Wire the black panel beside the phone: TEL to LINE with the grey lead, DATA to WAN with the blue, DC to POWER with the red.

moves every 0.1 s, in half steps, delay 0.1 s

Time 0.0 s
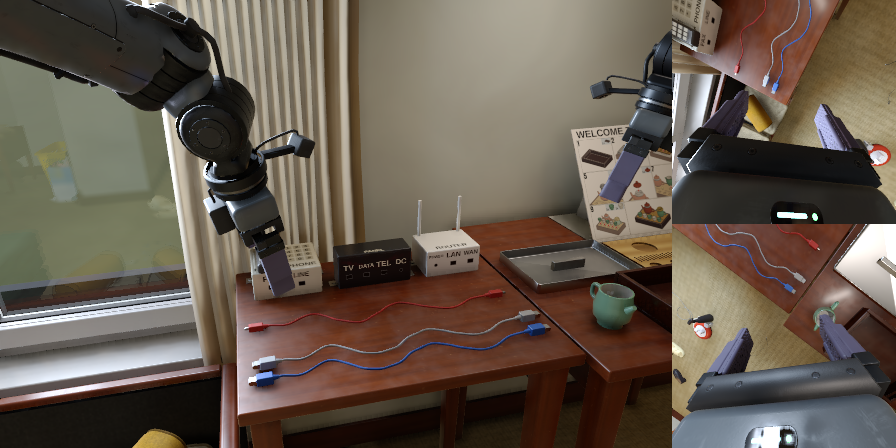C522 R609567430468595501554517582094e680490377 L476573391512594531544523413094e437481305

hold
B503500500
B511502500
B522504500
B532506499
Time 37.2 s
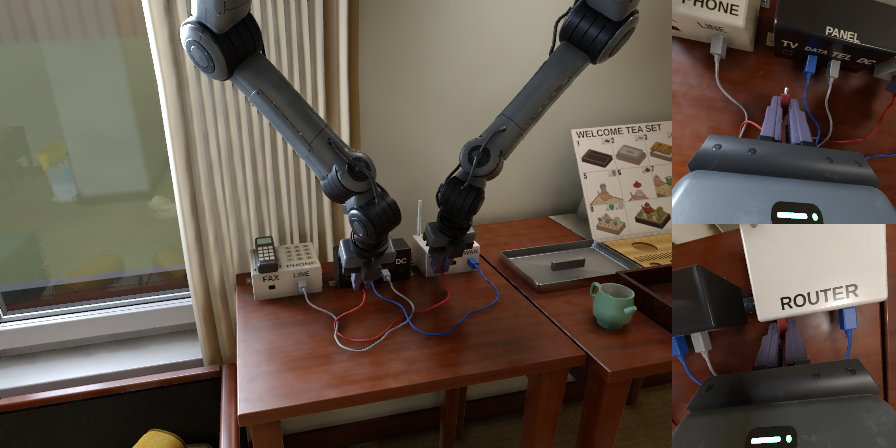C522 R554629487492591541598500520012e611506467 L509621460490586550598500520012e458503442

R500500496500500500500
hold
hold
R500500496500500500511
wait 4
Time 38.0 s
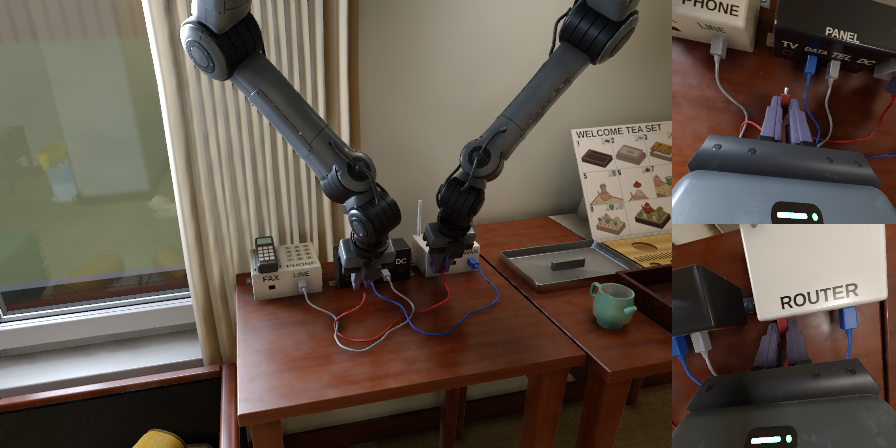C522 R554629487492591541598500520022e611506467 L509621460490586550598500520012e458503442

hold
R502486494 L508500504
R503462484 L524502511
R517446475502500500507 L543504516
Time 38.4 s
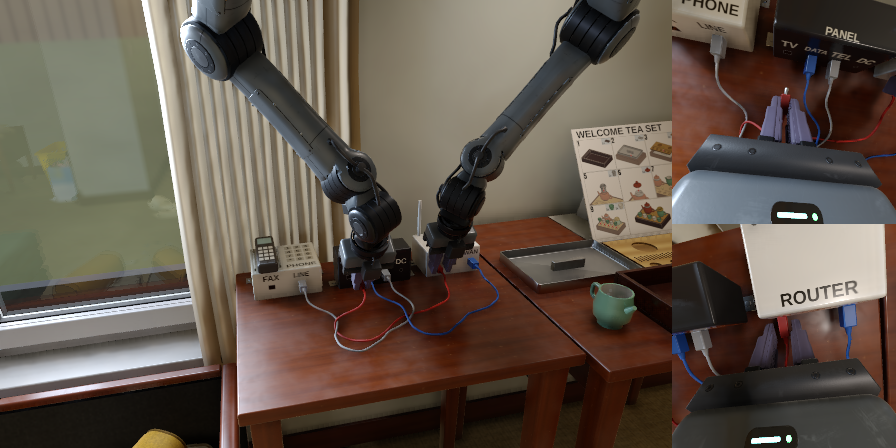C522 R554627486492591541598500520023e612505467 L509621460490586550598500520012e459504442

R537442469504500500500 L555506520
R555444466504500500512 L561510518
R567452466504500502500e570462507 L563512518
R575460469504500502515e582472489 L561514522
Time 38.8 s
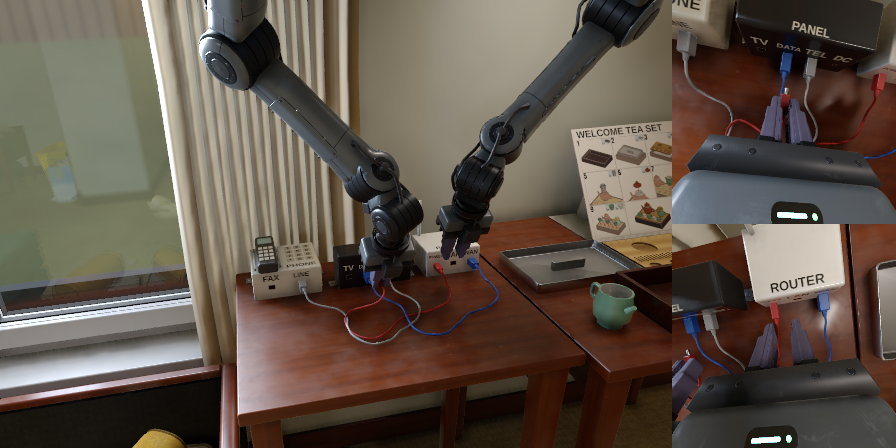C522 R561615479491590543598500520025e624498470 L520622464490586550598500520012e466508440

R579466469504500500500e589480473 L557518524
R575474473506500500500e581486467 L549518526
R567486481508500502500e563492466 L535518527
R550494490508500502500e543496472 L519512525
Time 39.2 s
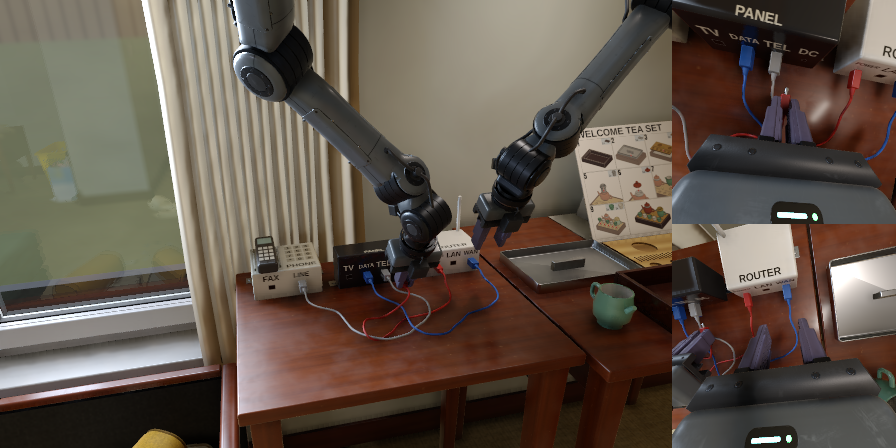C522 R577607473491588546598500520040e642493466 L533626469490586550598500520012e479512438

R528498497e525500481 L509508514
Re514502487 L502504508
R500502500
hold
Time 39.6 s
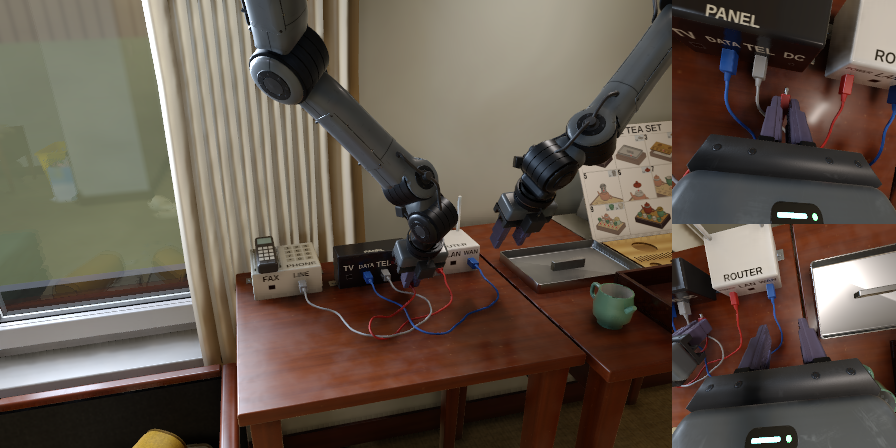C522 R584606472490587549598500520040e648493461 L535628473490586550598500520012e484513437

hold
hold
hold
L495498518492500498500
L491496536484500497500
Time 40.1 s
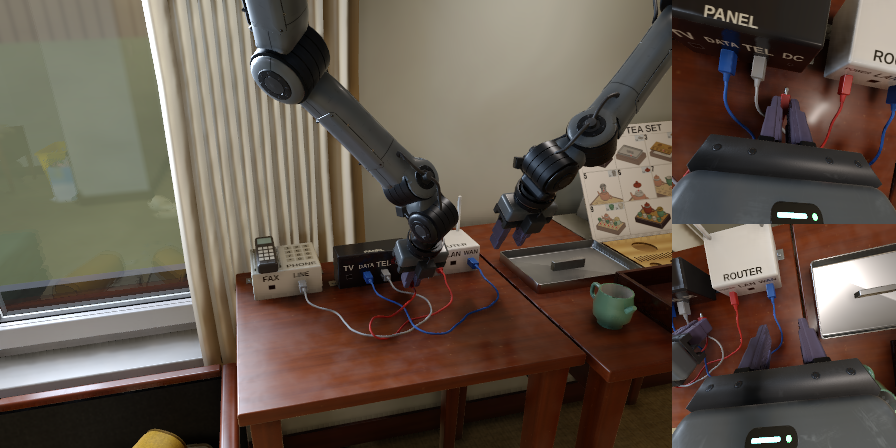C522 R584607472490587549598500520040e648493461 L536628473490586550598500520012e484513437

R500498502 L491496538
L495500524496500500500
L499502514
L499500516
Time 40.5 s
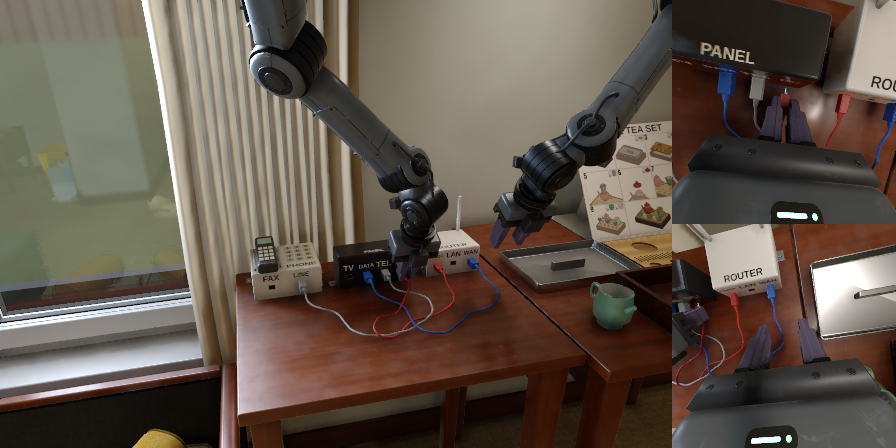C522 R584606472490587549598500520040e648493461 L534628480491590544598500520012e483511439

L497498520
L495496522
L493496528
L491494534
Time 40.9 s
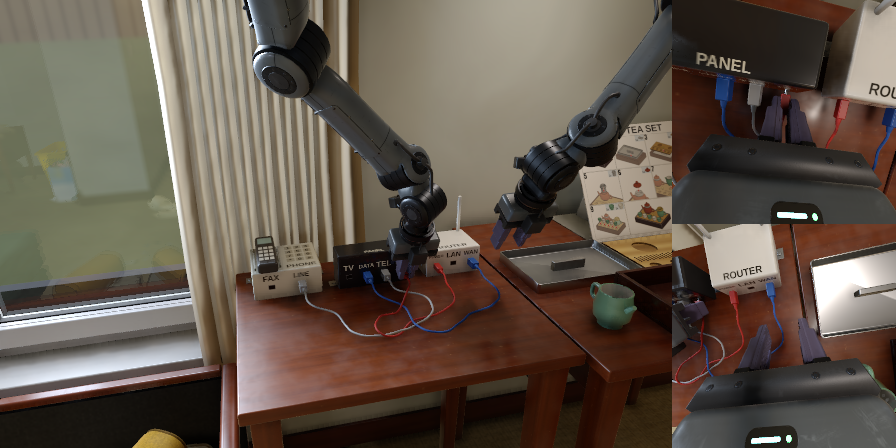C522 R584607471490587549598500520040e648493461 L534628482491590542598500519012e484510439

L491494536
hold
L495496518
L496498506
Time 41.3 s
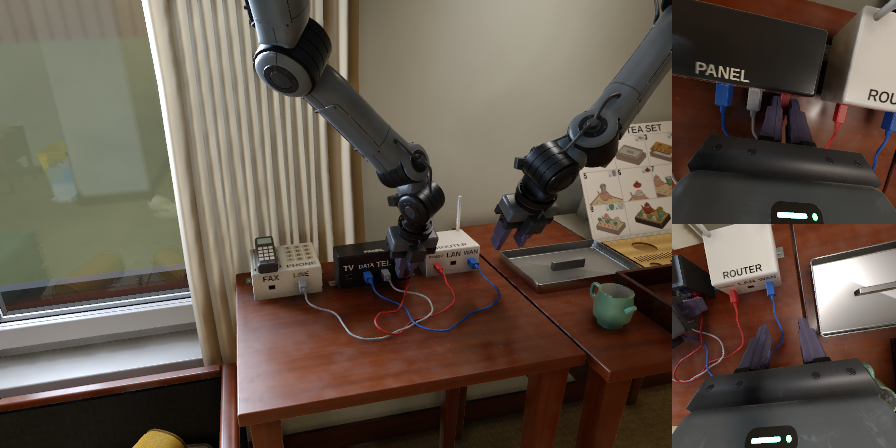C522 R584607471490587549598500520040e648493461 L534628483492591541598500519012e485510440

L498500500
L500500496
hold
hold
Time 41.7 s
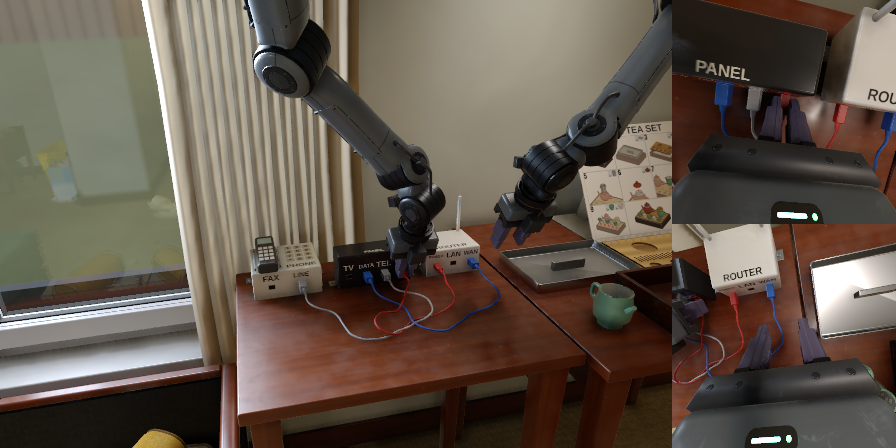C522 R584606472490587549598500520040e648493461 L534628483491590544598500520012e484511439

hold
L500500496500500500511
hold
hold
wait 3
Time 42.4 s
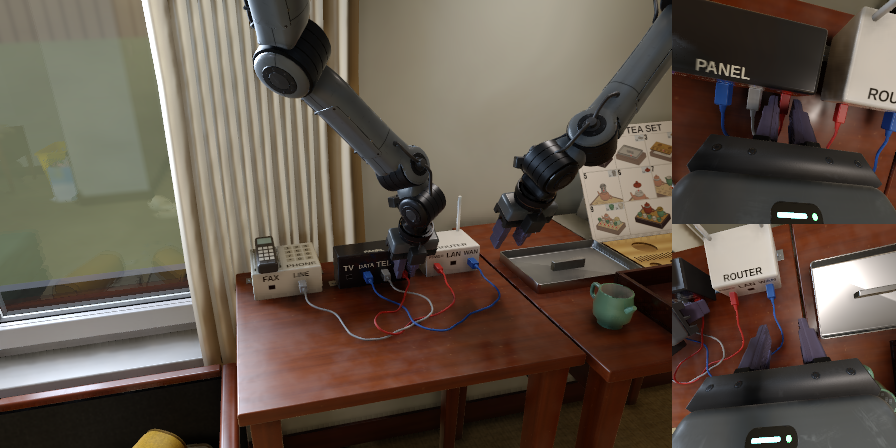C522 R584606472490587549598500520040e648493461 L534628483491589544598500519023e484511439

L500486494
L503464482
L499446470502500500509
L490440454
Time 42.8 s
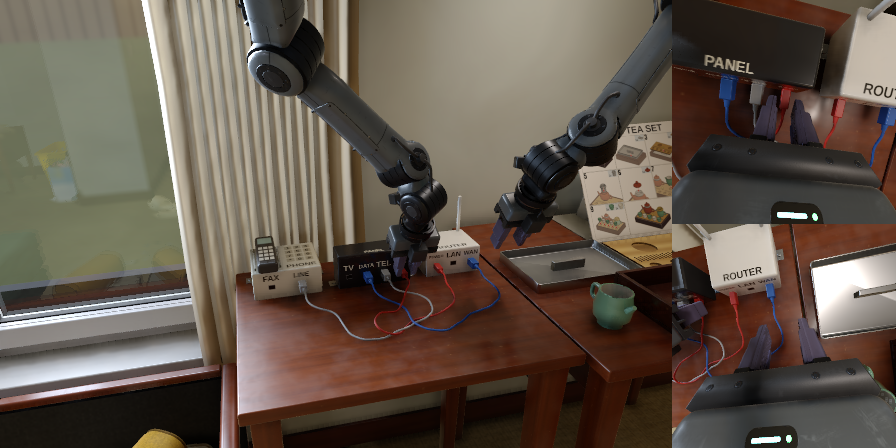C522 R584606472490587549598500520040e648493461 L534624481491590544598500519023e481509440

L482442443504500502506
L476446437504500502500
L472456439504500502500
L470468447506498502500
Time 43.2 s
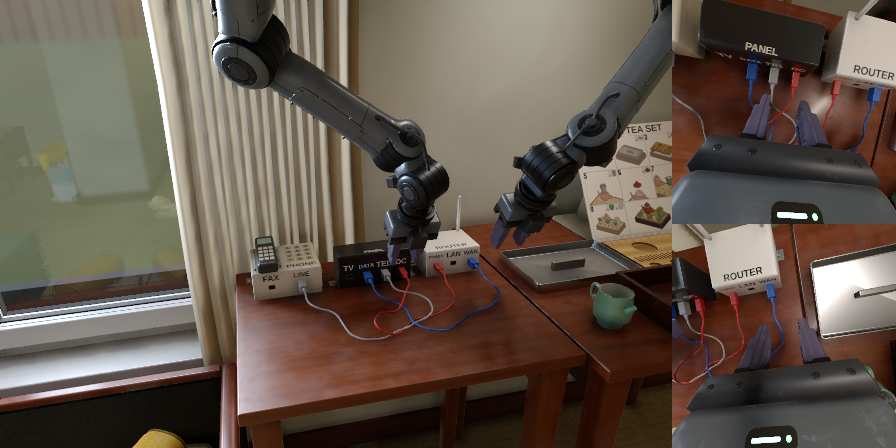C522 R584606472490587549598500520040e648493461 L531612469491588546598500519038e467507441

L477480461506498502500
L487492478
L496498492500500500503
hold
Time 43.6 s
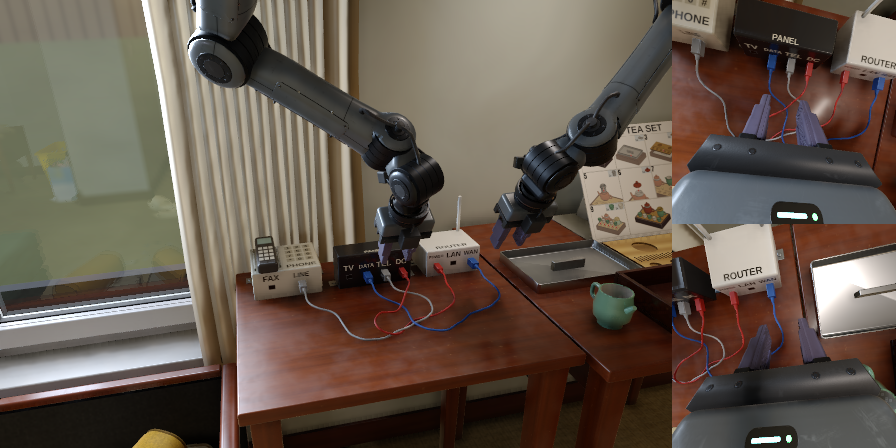C522 R584606472490587549598500520040e648493461 L526607460490587549598500520038e461506440

hold
hold
hold
hold
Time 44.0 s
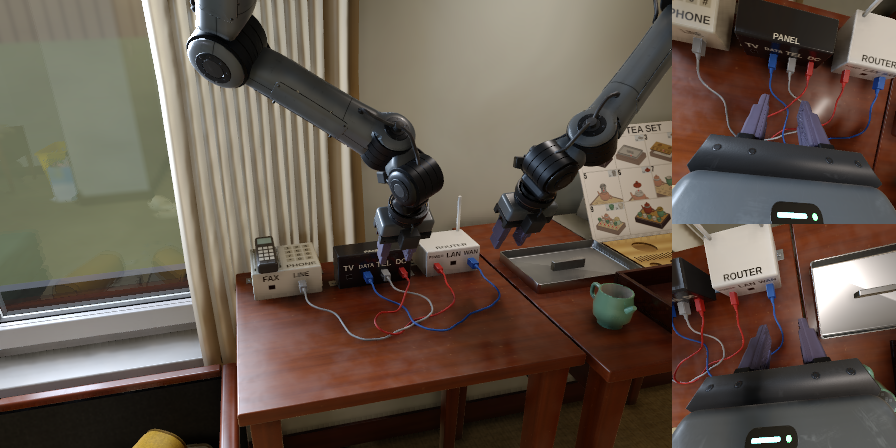C522 R584606472490587549598500520040e648493461 L525607460490587549598500520041e460506440

hold
hold
hold
hold
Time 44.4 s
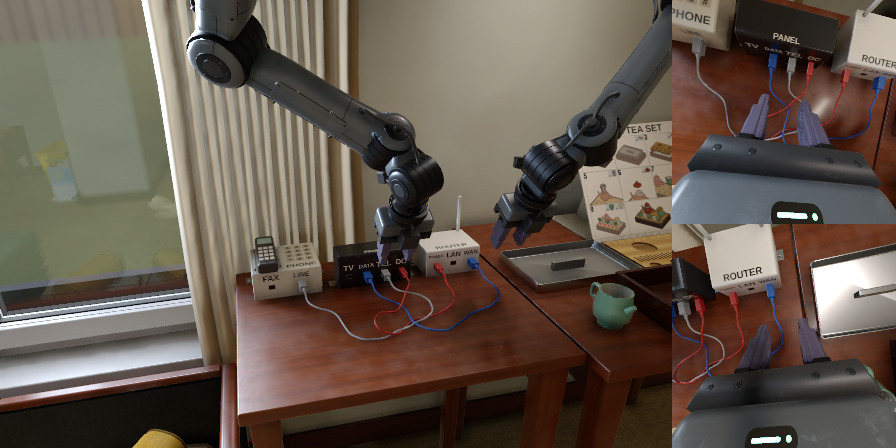C522 R584606472490587549598500520040e648493461 L525607460490587549598500520041e460506440

hold
hold
hold
hold
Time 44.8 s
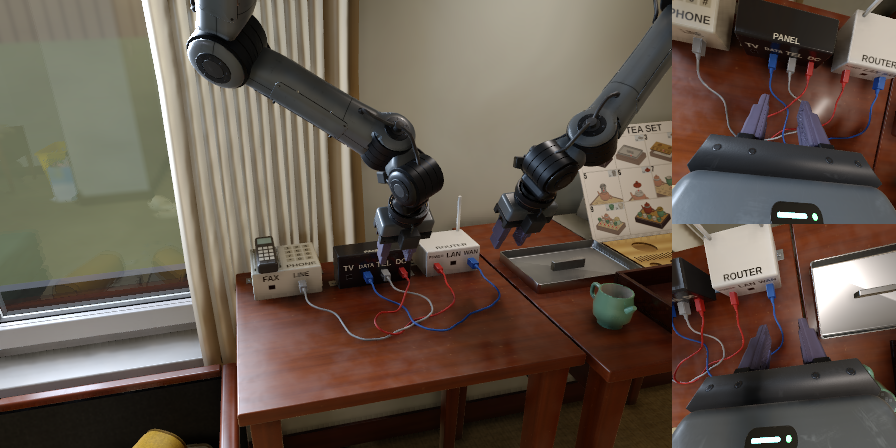C522 R584606472490587549598500520040e648493461 L525607460490587549598500520041e460506440

done
